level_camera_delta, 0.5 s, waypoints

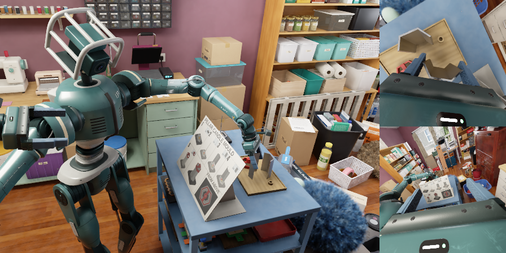R -310 371 635, 91 17 38, 36 17 -92, 110. L 353 803 1108, 38 91 -19, -45 0 -89, 79. Base. Camera 927, 2 49 87, 100 -4 0

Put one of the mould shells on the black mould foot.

R500500500 L406427658499456500490 B500500500
